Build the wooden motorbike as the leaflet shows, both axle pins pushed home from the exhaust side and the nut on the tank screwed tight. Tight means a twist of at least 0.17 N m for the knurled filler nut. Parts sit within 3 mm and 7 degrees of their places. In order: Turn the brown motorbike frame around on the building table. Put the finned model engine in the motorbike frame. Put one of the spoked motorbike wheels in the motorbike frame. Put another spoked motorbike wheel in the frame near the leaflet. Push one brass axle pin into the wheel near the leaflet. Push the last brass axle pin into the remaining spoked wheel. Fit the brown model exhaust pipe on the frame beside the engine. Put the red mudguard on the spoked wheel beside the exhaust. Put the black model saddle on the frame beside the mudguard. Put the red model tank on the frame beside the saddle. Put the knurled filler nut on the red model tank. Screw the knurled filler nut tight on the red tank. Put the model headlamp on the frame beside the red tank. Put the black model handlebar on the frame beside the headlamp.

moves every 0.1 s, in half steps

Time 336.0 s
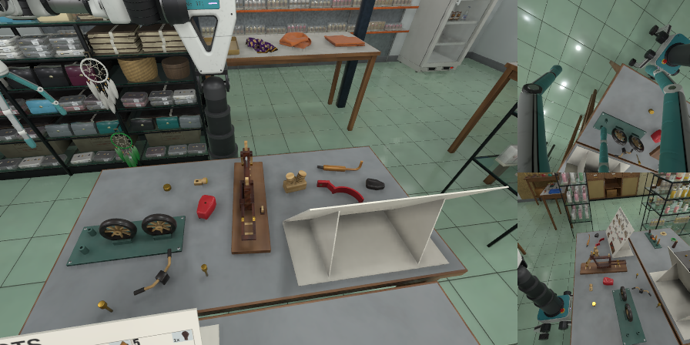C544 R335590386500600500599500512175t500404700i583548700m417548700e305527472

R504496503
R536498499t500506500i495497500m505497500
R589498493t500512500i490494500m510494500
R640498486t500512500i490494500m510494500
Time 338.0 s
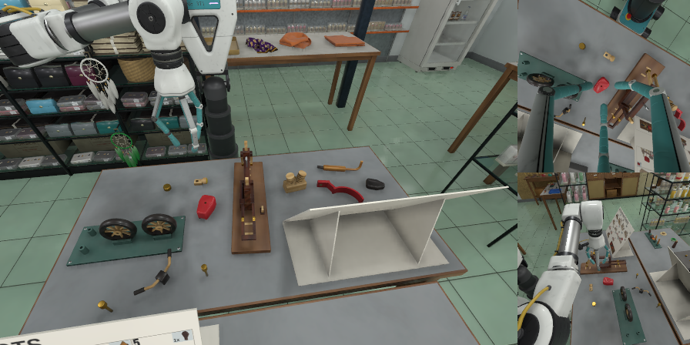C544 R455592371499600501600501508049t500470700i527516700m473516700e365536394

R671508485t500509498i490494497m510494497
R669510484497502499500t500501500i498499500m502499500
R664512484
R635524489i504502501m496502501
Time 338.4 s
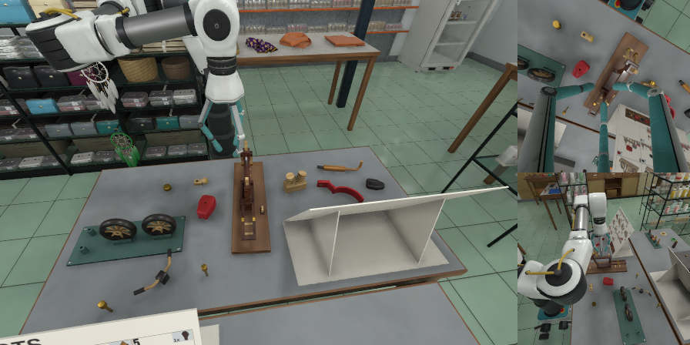C544 R479594368499600501600501507042t500472700i523514699m477514699e392536387

R596540493
R551542497
R521530500
hold
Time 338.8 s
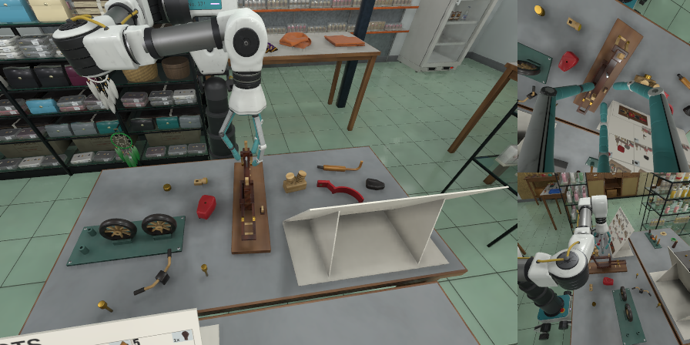C544 R492601367499600500600501506044t500472700i525514699m475514699e403539387

hold
hold
hold
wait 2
R505496504
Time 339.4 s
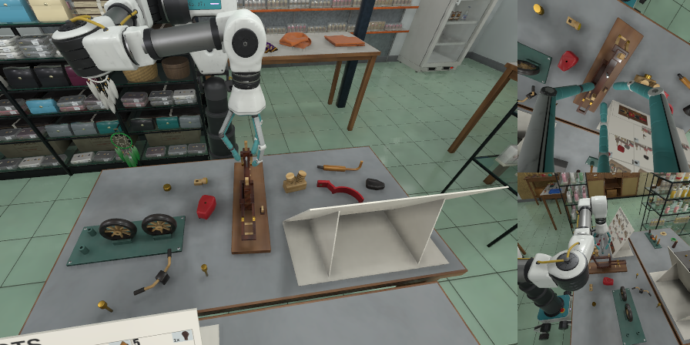C544 R492601367500600500600500507044t500472700i525514699m475514699e403539387

hold
hold
hold
hold
R496520502
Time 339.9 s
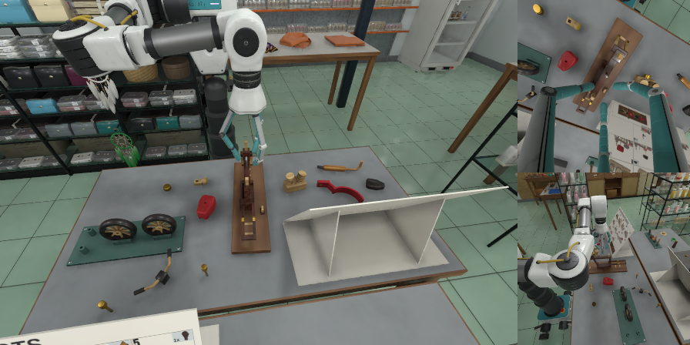C544 R492601367500600500600500507044t500472700i525514699m475514699e403539387

R493544499
R491566500
R496572500
R499568503500502500500
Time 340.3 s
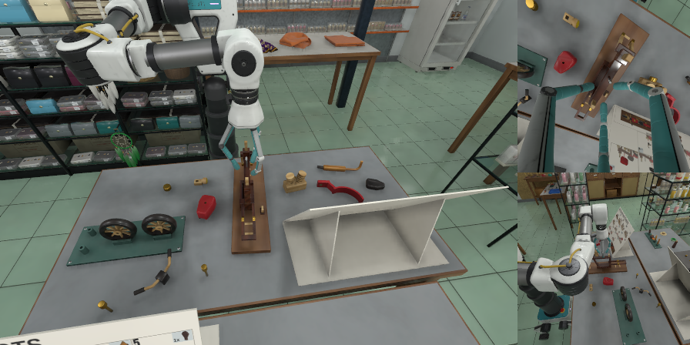C544 R491609367500600500600500507044t500472700i525514699m475514699e402544388

R502562504e494530506
R502552504
R501540502
R501524502
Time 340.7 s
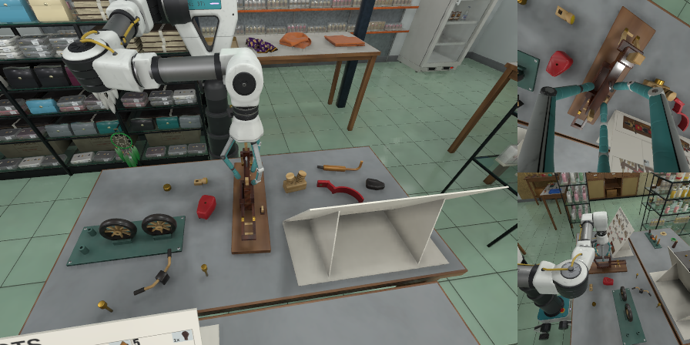C544 R491620367500600500600500506044t500472700i525514699m475514699e402548389

hold
hold
hold
hold
Rt500510501i490494501m510494501
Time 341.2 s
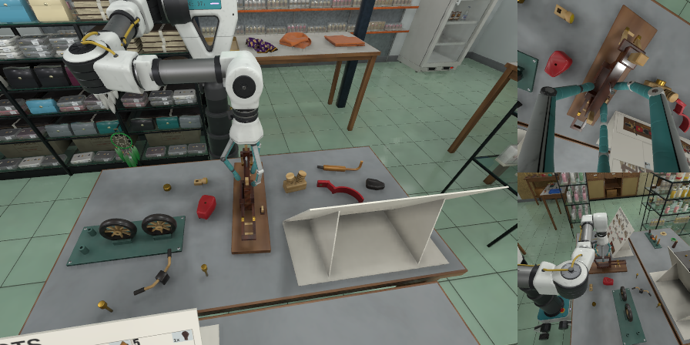C544 R491621367500600500600500506043t500472700i524514699m476514699e401549389

hold
Rt500512500i489494500m511494500
Rt500511499i492496499m508496499
Ri493496499m507496499
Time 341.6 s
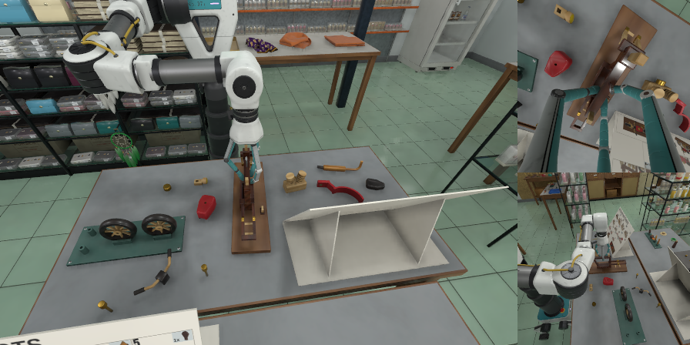C544 R491621367500600500600500506015t500486701i512508700m488508700e401549389

Rt500508498i492494498m508494498
Rt500512497i492492498m508492498
Rt500515496i492491497m508491497
Rt500517495i494490497m506490497
Rt500519493i497490496m503489496
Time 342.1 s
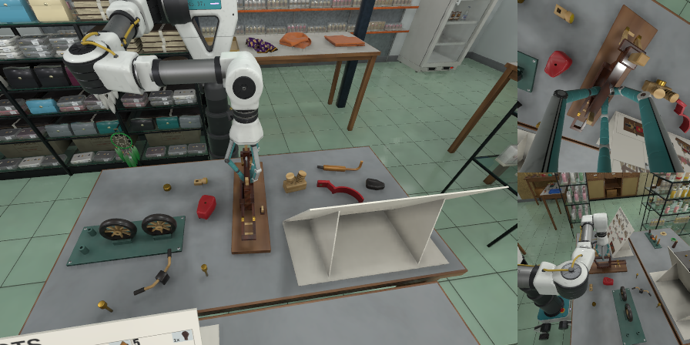C544 R491621367500600500600500506007t500489700i507506699m493506699e401549389

Rt500520492i499489496m501489496
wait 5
R502490504
R501488502
hold
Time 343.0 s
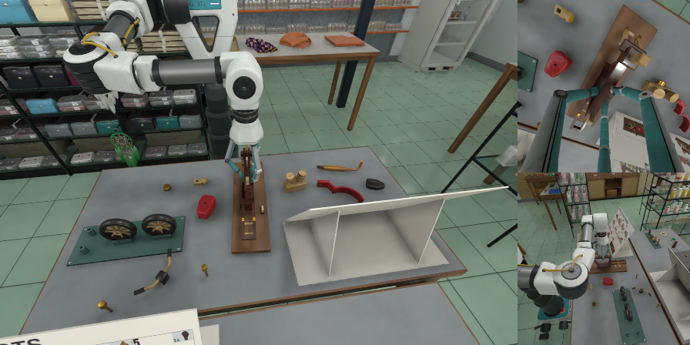C544 R491621367500600500600500506007t500490700i508507699m492507699e401549389

hold
hold
R502474504
R502456499
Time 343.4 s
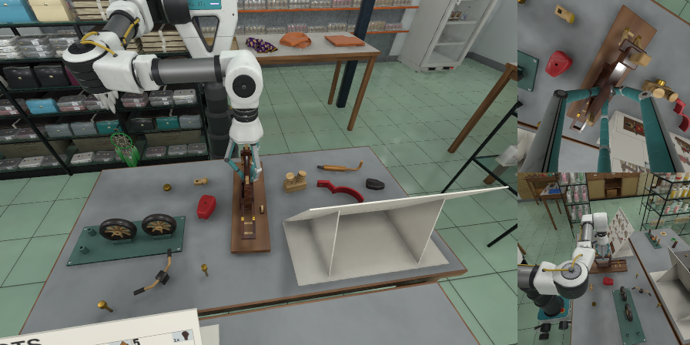C544 R491619367500600500600500506007t500490700i508507699m492507699e401549389

R495440482
R486436457
R473432426
R465430398
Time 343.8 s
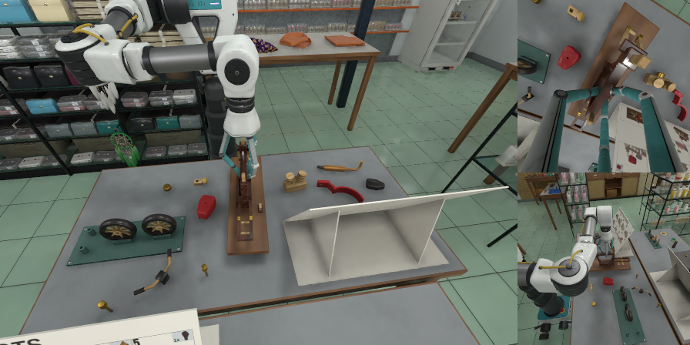C544 R489611361500600500600500506007t500490700i508507699m492507699e401544388

R459426381
R458424375e518450495
R458424375e528448496
R460426383e538450498
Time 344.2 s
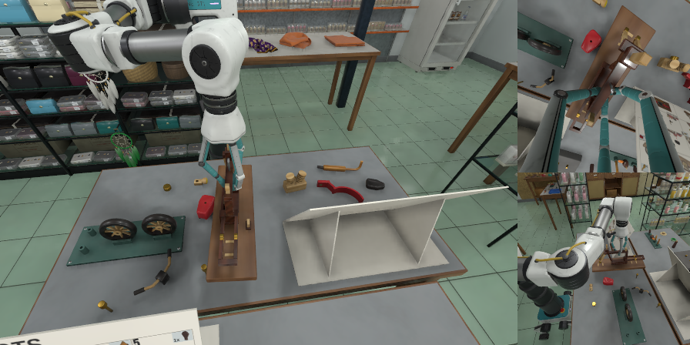C544 R481598338500600501600500506007t500490700i508507699m492507699e403536387

R471446418e530462500
Re518476499
R497486490
hold
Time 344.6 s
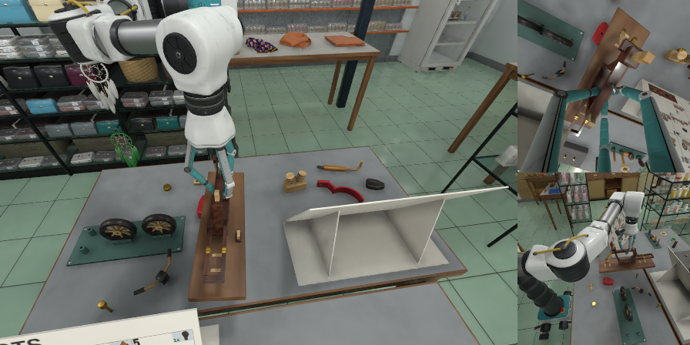C544 R478594330500600500600500506007t500491700i508507699m492506698e406531387

hold
hold
hold
hold
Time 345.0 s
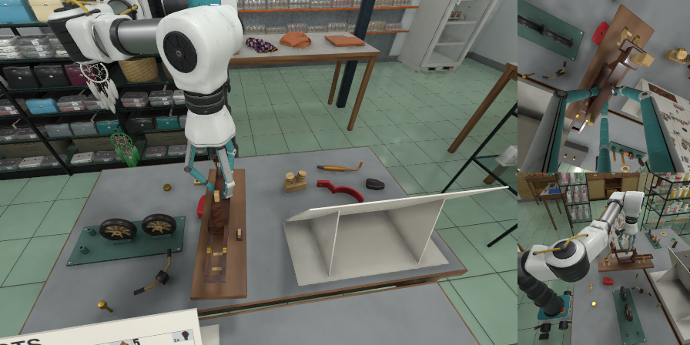C544 R478594330500600500600500506006t500491700i508506698m492506698e406531387

R500498504
hold
hold
R502494504
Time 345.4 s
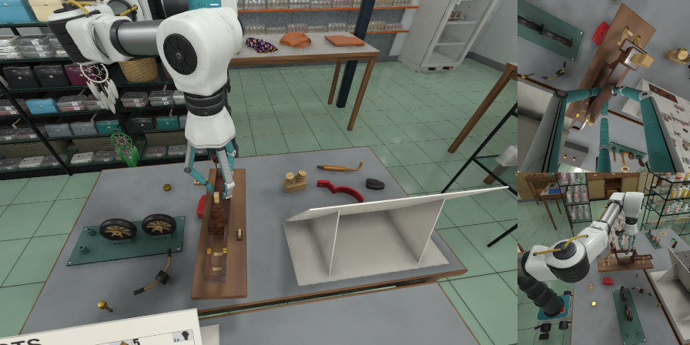C544 R478595330500600500600500506006t500491700i508506698m492506698e405532387

hold
hold
B498501500
B490505501
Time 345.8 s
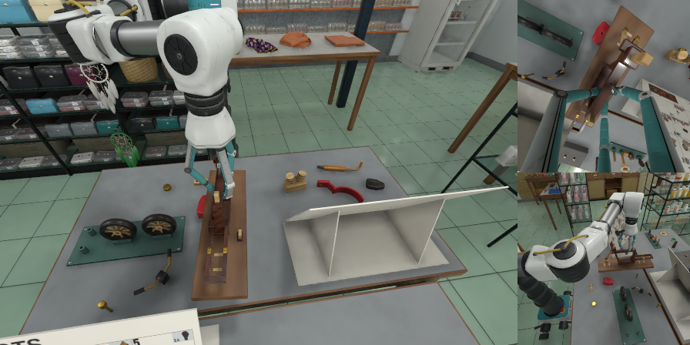C544 R478595330500600500600500506006t500491700i508506698m492506698e406532387

B477513502
B464521504
B454526505
B449529505
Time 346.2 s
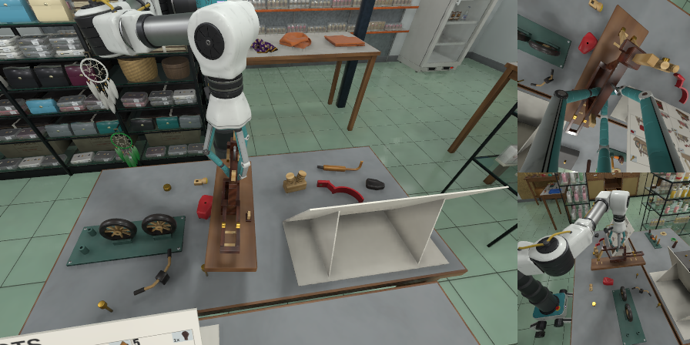C544 R487594347500600500600500507006t500492699i508506699m492506698e413531400

B449528505
B454525504
B464519503
B478511502
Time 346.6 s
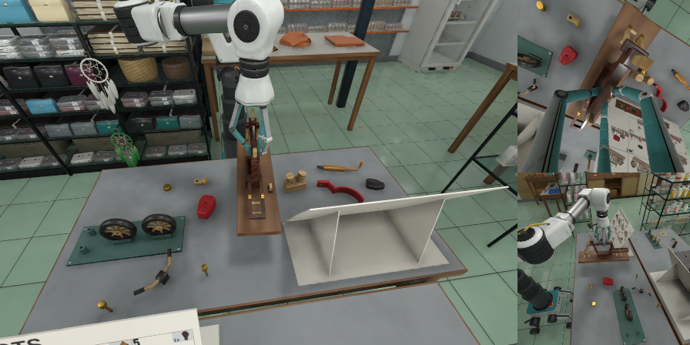C544 R497594366500600500600500508005t500492699i508506698m492506698e422532420

hold
hold
hold
hold
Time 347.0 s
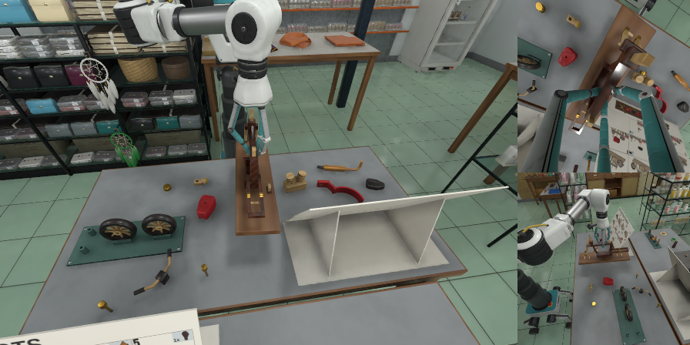C544 R495595366500600500600500508005t500492699i508506698m492506698e422532422

hold
hold
hold
hold
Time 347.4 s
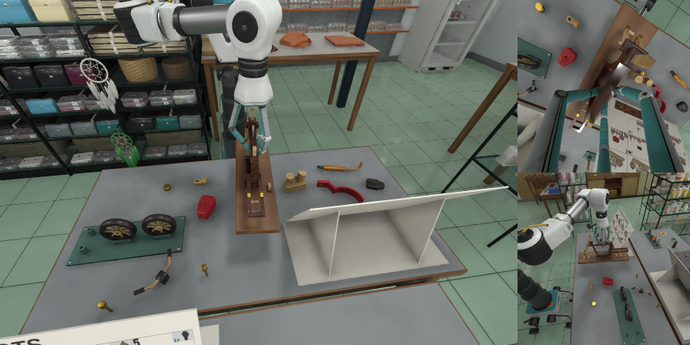C544 R496595366500600500600500508005t500492699i508506698m492506698e422532422

hold
hold
R497474531500506500500
R493456558500512500500
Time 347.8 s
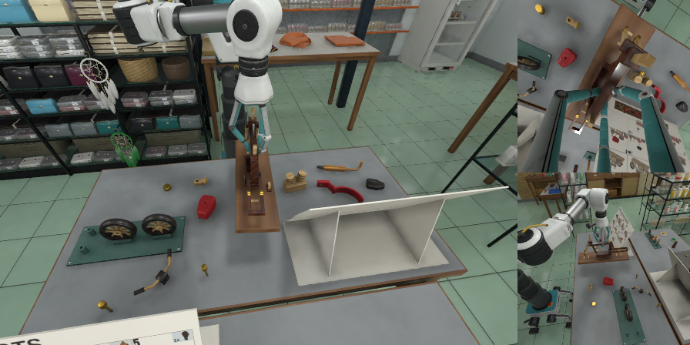C544 R496594367500600500600500507005t500492699i508506698m492506698e422532422

R489440581500526500500
R486436587500540500500
R489442581500554500500
R491448571501564502500e465464503
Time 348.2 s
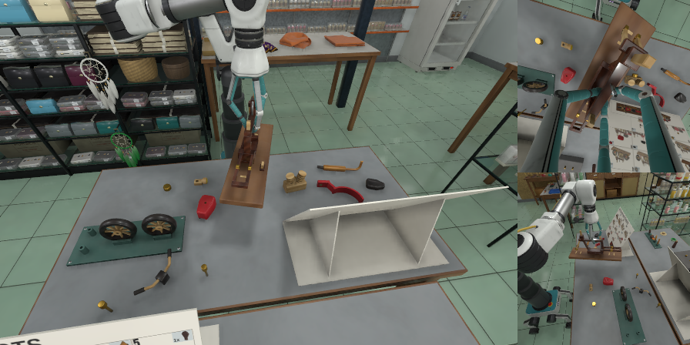C544 R493584381500600499599499484005t500493699i508505698m492506698e412529422

R494456560501570502500e471450505
R494462549501572502500e473450505
R497470540502572499500e481470503
R496474534502572499500e483484502
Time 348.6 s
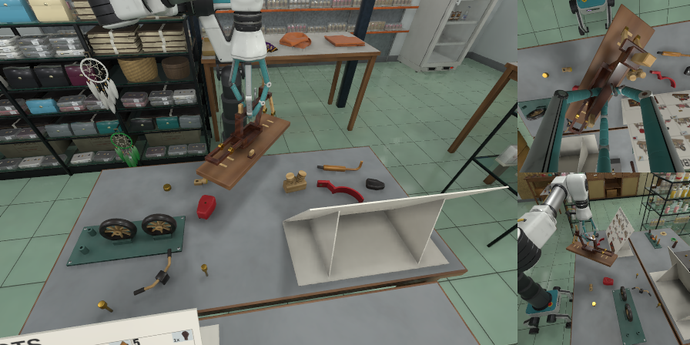C544 R492579389500600499584500446005t500493699i508506698m492505698e408522422

R497478529502572499500e489488501
R498480526501572502500e494490501
R500484521501570502500
R500486516500570500500
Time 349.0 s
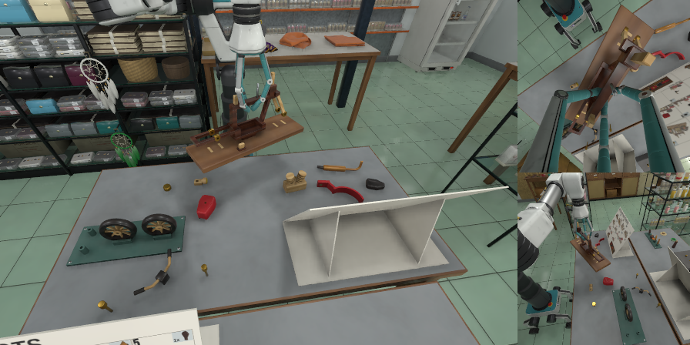C544 R492577393500600500555500417005t500493699i508506698m492505698e406520422

R500490513500572500500
R499490512500572500500
R500492509500572500500e496486502
R501494506500572500500
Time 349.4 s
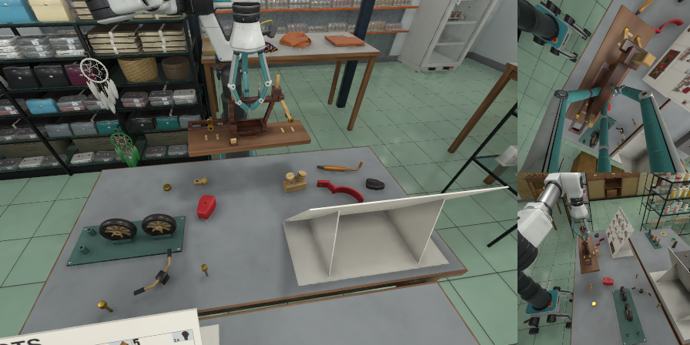C544 R492577394500600500517500402005t500493699i508506698m492505698e406520423

R501496502500572500500
R502498499500572500500
R503500496500570500500
R504502495500570500500
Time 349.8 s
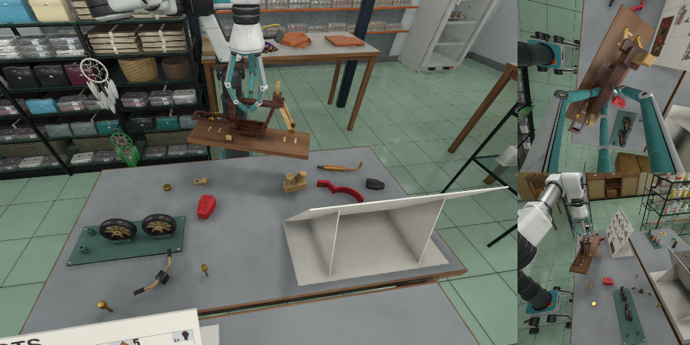C544 R492577393500600500481500402005t500493699i508506698m492505698e406518423

R503506494500570500500
R503508489500572500500e504498500
R503512485500572500500e506500499
R506512481498572501500e509502500
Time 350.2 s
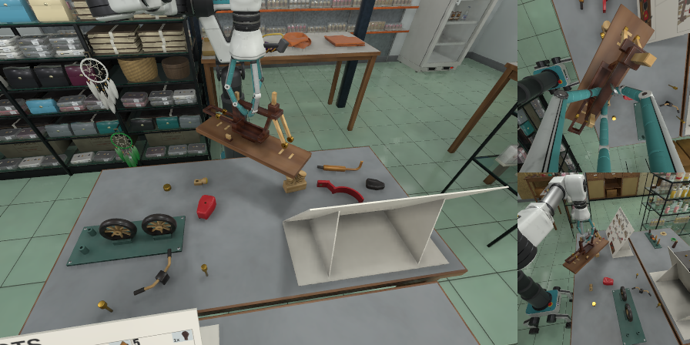C544 R492580391500600501439501420005t500493699i508506698m492505698e406519423

R506516477498572501500e512504498
R505522472498572501500e511510499
R508528464499572498500e514512497
R508536457499570498500
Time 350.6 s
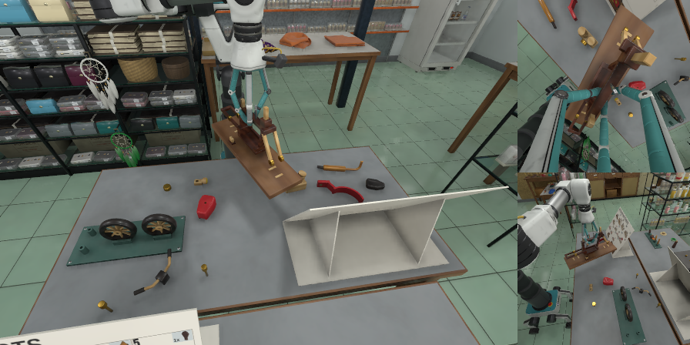C544 R493585386500600500412500452005t500493699i508506698m492505698e408520422

R509546445500566500500
R510552435498560501500
R513556432498548501500
R511556433497536499500
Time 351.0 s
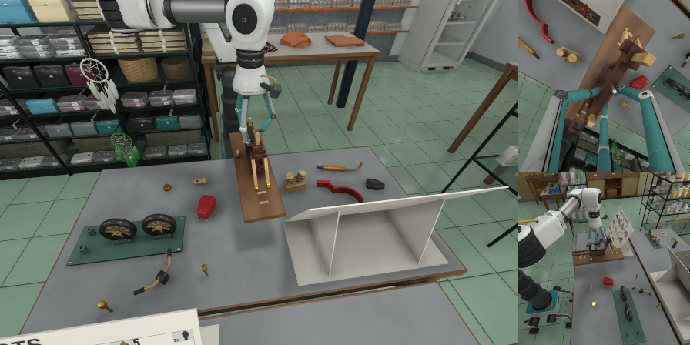C544 R494593376500600501402500480005t500493699i508506698m492505698e414524422

R512548441497522499500
R508538452497514499500
R505522472
R503506489
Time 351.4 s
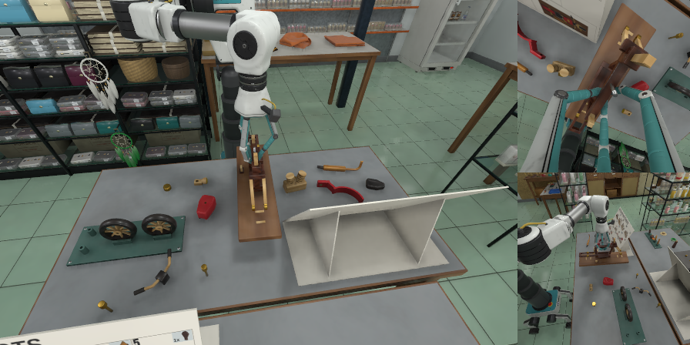C544 R495602367500600500400500491005t500493699i508506698m492505698e421529422

hold
hold
hold
hold
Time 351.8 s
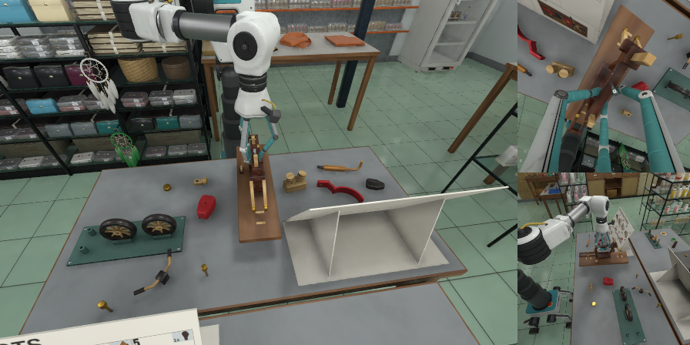C544 R495602366500600500400500491005t500493699i508506698m492505698e421529422

R500510500
R499528498500502500500e507514501
R499546498e507522501
R500550500e507526501
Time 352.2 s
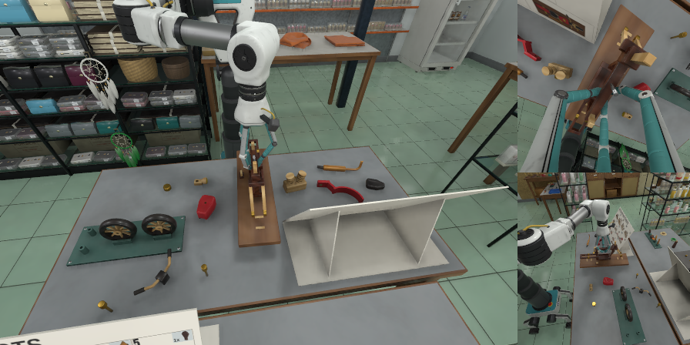C544 R495608365500600500400500492005t500493699i508506698m492505698e421531422

R502548504e507528501
R500548504e507530501
R500544504e507526501
R502536504e505524502
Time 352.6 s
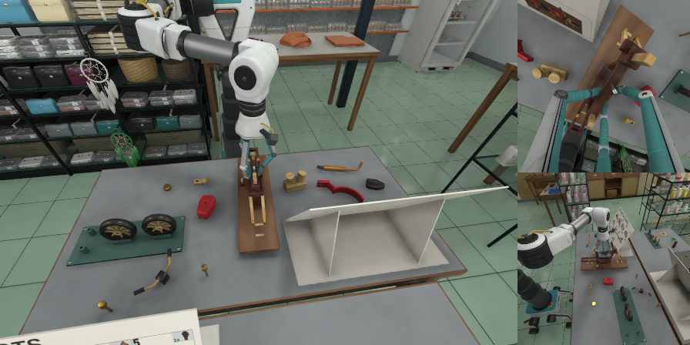C544 R495617366500600500400500492005t500493699i508506698m492505698e422536422

R502526504e507518501
R502518504e507514501
R502514504e507512501
R502512504e507510501
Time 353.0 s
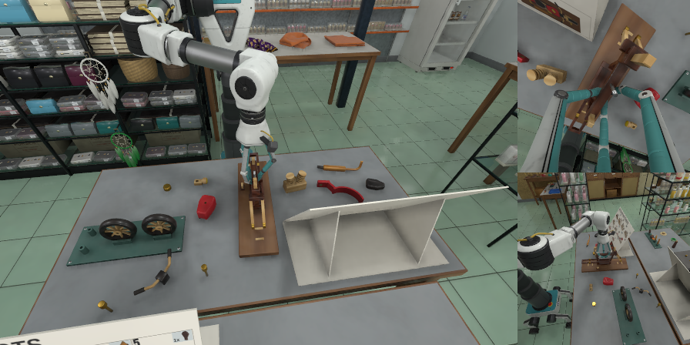C544 R495621366500600500400500492005t500493699i508506698m492505698e422538422

hold
hold
hold
hold
R500498504
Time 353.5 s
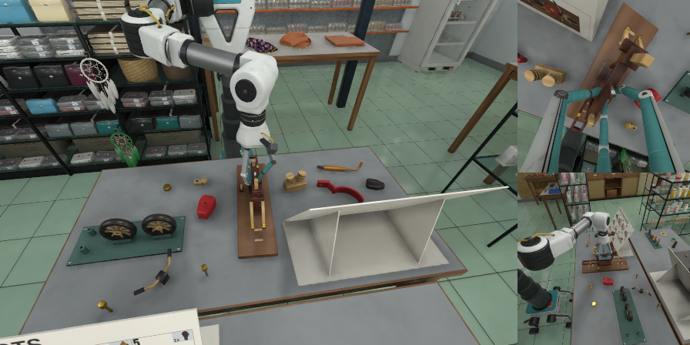C544 R495622365500600500400500492005t500493699i508505698m492505698e422539422

hold
R500500504
hold
hold
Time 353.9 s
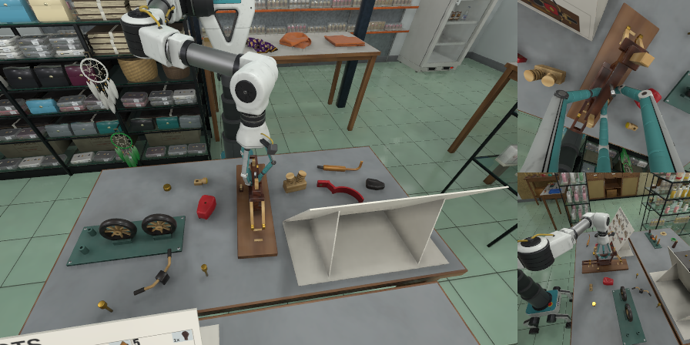C544 R495623366500600500400500492003t500493699i508504698m492504698e422539422

R501496502
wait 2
Rt500492499i509505499m491505499
Rt500494498i508504498m493504498
Rt500494497i508504497m493504497
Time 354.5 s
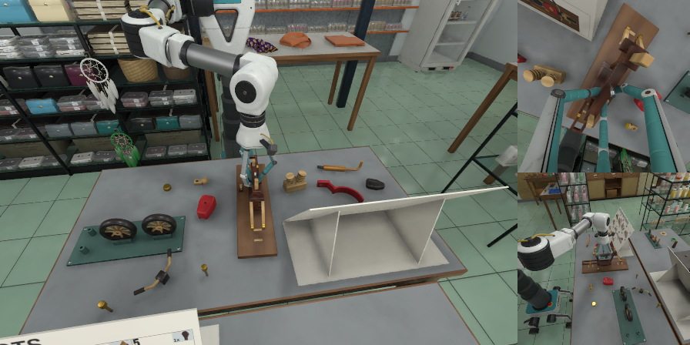C544 R495623365500600500400500492015t500489697i514507697m487507697e422539422

R502500504t500490499i511506499m490506499
Rt500485502i511507502m488507502
Rt500488503i507505503m492505503
Rt500494503i502502503m497502503
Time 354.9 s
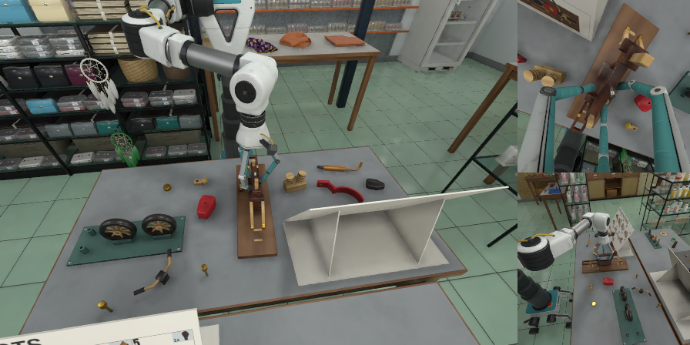C544 R495623365500600500400500492043t500474698i525514697m475514697e422540422

Rt500498501
hold
Rt500499500
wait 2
R502476504t500493500i505503500m495503500
R502452504t500488500i510506500m490506500
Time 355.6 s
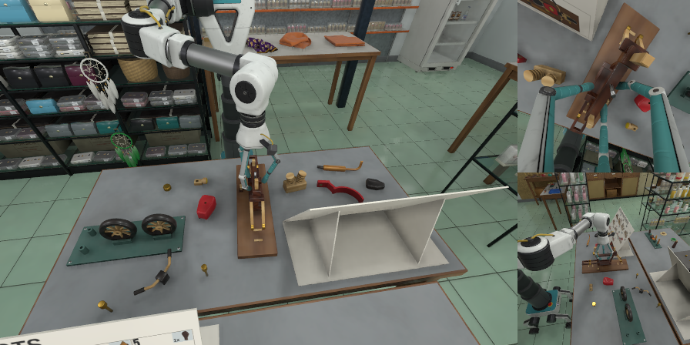C544 R495623366500600500400500492046t500471699i525514699m474515699e422540422

R501432502t500484500i514508500m486508500
R500428504t500487500i512507500m488507500
R501428502
R502430504500498500500e502462499
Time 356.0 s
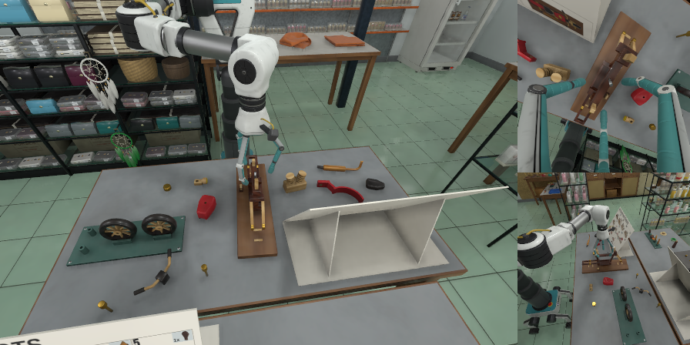C544 R495612366500600500400500492083t500452699i541524699m459524699e421534422

R505430509496486500500
R510434518490470499500
R521450534481442499500
R532468546472418499500
